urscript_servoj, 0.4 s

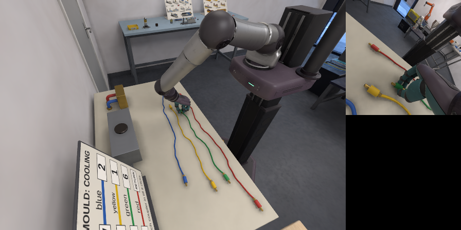R joints -16 74 -36 92 31 64 144, 396 -103 16, 0 0 -100, -100 -6 0, 7, tips 14 32 125, 25 55 126, 6 54 125, -9 40 62, -21 39 56. Torso joints 869. Base. Camera 673 516 648, -24 -67 -70, -94 35 -1
servoj([-0.2821, 1.2916, -0.6214, 1.5982, 0.5454, 1.1177, 2.5175])
rq_move(235)
set_thumb([0.014, 0.032, 0.125])
set_index([0.025, 0.055, 0.126])
set_middle([0.006, 0.054, 0.125])
set_ring([-0.009, 0.040, 0.062])
set_little([-0.021, 0.039, 0.056])
set_torso([0.869])
set_base([0.000, 0.000, 0.0000])

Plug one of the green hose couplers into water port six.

servoj([-0.3216, 1.2081, -0.6699, 1.5835, 0.4566, 1.1895, 2.4745])
rq_move(255)
set_thumb([0.018, 0.060, 0.115])
set_index([0.021, 0.043, 0.121])
set_middle([0.005, 0.043, 0.119])
set_ring([-0.009, 0.040, 0.059])
set_little([-0.020, 0.039, 0.053])
